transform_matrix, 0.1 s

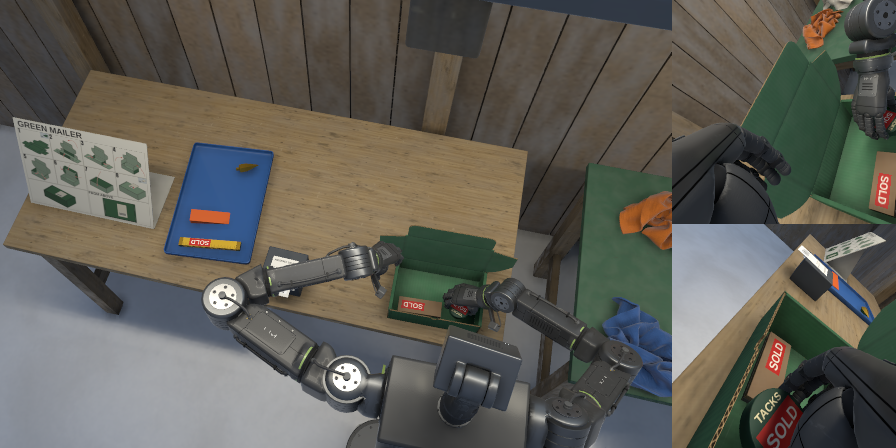R 472 -34 879, -1 0 -100, 16 99 0, 51, tips 13 8 105, 18 72 106, 3 72 105, -11 66 102, -23 68 92. L 454 180 1116, -1 1 -100, -81 59 1, 48, tips 13 -9 104, 17 -70 105, 4 -69 105, -11 -70 102, -23 -71 92. Base. Camera -128 147 2594, 41 11 -90, 21 -98 -2
right matrix: -0.986 0.164 -0.014 0.472 0.164 0.987 0.001 -0.034 0.014 -0.001 -1.000 0.879; gripper: 0.051; thumb: 0.013 0.008 0.105; index: 0.018 0.072 0.106; middle: 0.003 0.072 0.105; ring: -0.011 0.066 0.102; little: -0.023 0.068 0.092
left matrix: -0.592 -0.806 -0.010 0.454 -0.806 0.592 0.010 0.180 -0.002 0.014 -1.000 1.116; gripper: 0.048; thumb: 0.013 -0.009 0.104; index: 0.017 -0.070 0.105; middle: 0.004 -0.069 0.105; ring: -0.011 -0.070 0.102; little: -0.023 -0.071 0.092
base: 0.000 0.000 0.000

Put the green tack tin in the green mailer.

right matrix: -0.986 0.165 0.001 0.476 0.165 0.986 -0.006 -0.037 -0.002 -0.006 -1.000 0.836; gripper: 0.036; thumb: 0.013 0.032 0.101; index: 0.017 0.058 0.105; middle: 0.003 0.063 0.104; ring: -0.011 0.064 0.102; little: -0.023 0.069 0.092
left matrix: -0.702 -0.712 -0.005 0.450 -0.712 0.702 0.001 0.203 0.003 0.004 -1.000 1.152
